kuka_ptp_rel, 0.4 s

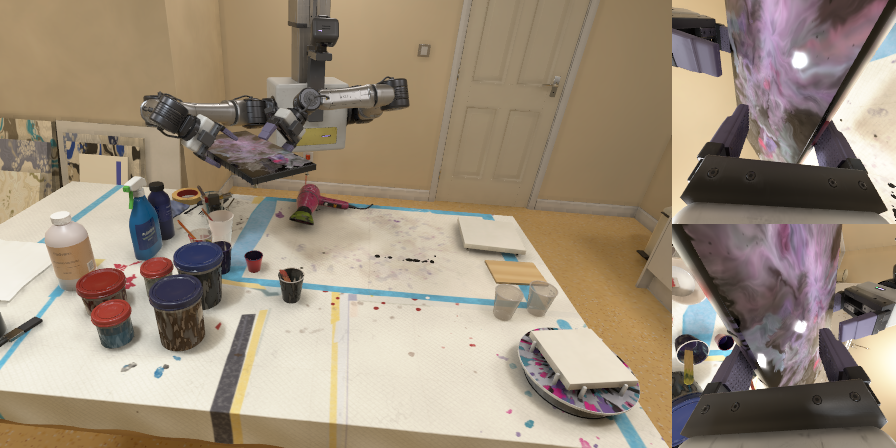R joints 111 64 -100 75 147 -100 2, 507 -404 339, -18 74 -64, -22 61 77, 79. L joints 111 -3 -94 85 85 -42 121, 494 -257 339, 34 -69 -64, -21 61 -77, 79. Torso joints 373. Base. Camera 1658 -522 725, -81 34 -48, 35 93 5

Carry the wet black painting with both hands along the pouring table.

R: PTP_REL {A1 -0.02, A2 0.08, A3 -0.01, A4 0.19, A5 0.02, A6 0.09, A7 0.05}
R: GRIP(79.0)
L: PTP_REL {A1 0.01, A2 0.06, A3 -0.03, A4 0.15, A5 -0.06, A6 0.00, A7 0.13}
L: GRIP(79.0)
SET_base({forward -5.3, left -12.7, turn_left -2.75})
